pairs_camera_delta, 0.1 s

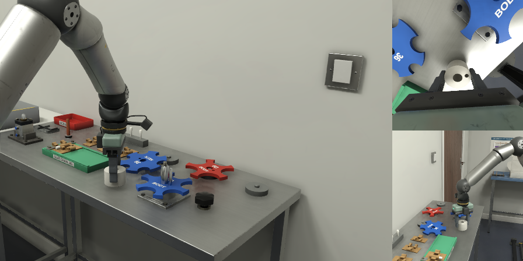R -222 117 1072, -4 96 28, 7 29 -96, 57. Base. Camera 465, 4 -96 -29

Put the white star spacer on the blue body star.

position x=+3 y=-38 z=-12 rotation rx=+0.1 ry=-1.9 rz=-0.6 grip=-10 | base forward=+0 left=+0 turn_left=+0.0
